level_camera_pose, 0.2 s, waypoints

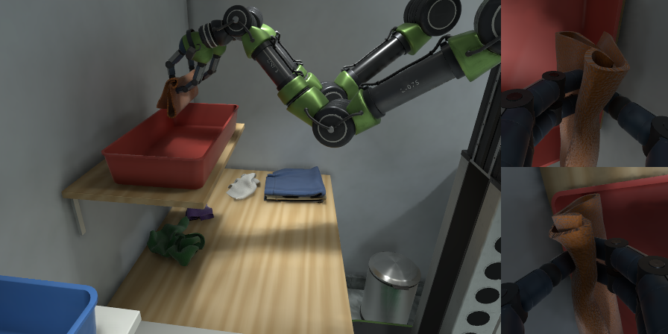R -172 197 1105, -49 87 8, 84 50 -21, 3, tips 0 -13 145, 12 7 147, -12 7 146. L -197 196 935, -50 87 6, -86 -50 12, 4, tips 0 15 145, 12 -6 147, -12 -7 147. Base. Camera 806, 0 43 90, 100 0 0
R457549526451587508584550479003t500500500i500500500m500500500 L451549484450587506414450512004t500500500i500500500m500500500 B500500500

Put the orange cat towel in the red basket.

R450556527451587507584550479000t500532480i500474485m500475486 L444556485451587506414450512000t500467480i500527484m500527485
